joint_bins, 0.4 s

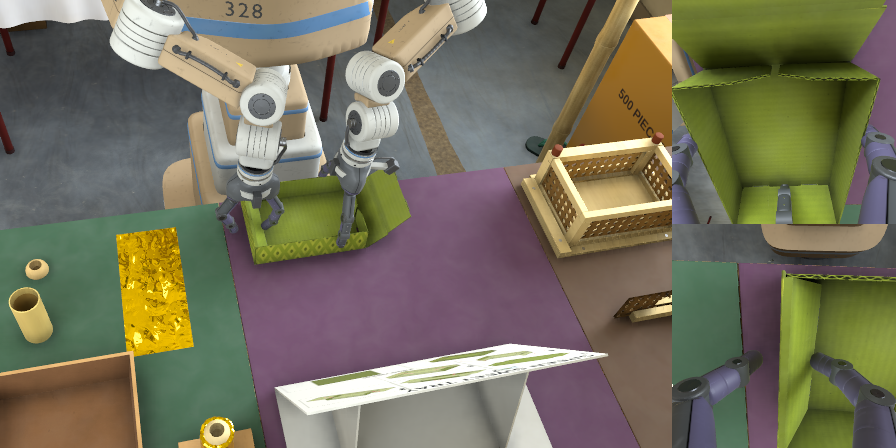R joints 107 -1 -117 71 -72 20 72, 452 -114 25, 0 -5 -100, 1 100 -5, 42, tips 0 -27 146, 0 31 147. L joints 110 -2 -117 70 -58 28 -13, 457 42 49, -1 -17 -98, 100 -1 -1, 126, tips 0 73 146, 0 -82 141. Torso joints 385. Base. Camera 1236 -272 1123, -55 23 -80, 25 96 11

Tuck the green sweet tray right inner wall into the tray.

128 123 126 123 126 130 127 73 128 132 128 128 129 128 128 128 128 128 128 128 128 249 128 128 128 128 128 128 128 128 128 128
